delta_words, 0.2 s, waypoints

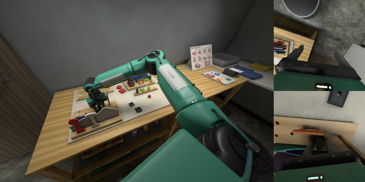R -259 512 425, -2 100 1, 77 1 64, 43. L -512 312 19, 0 100 0, -82 0 -57, 110. Base. Head -34 39. Camera 567, 0 63 78, 100 0 0

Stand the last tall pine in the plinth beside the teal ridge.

R up 20 tipaway 0 L right 0 tipaway 0 B499500500
